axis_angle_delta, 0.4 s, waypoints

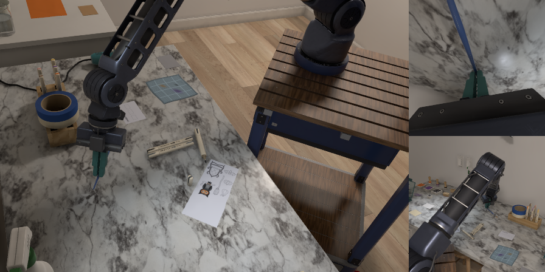R 604 728 810, -6 36 -93, -97 -24 -3, 4. Camera 211 1262 1565, 17 -71 -69, -93 -34 11

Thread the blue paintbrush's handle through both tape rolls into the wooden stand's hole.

position: -0.5 0.3 -4.1; rotation: 0.70 0.61 -0.37 4.3; gripper: 3.2
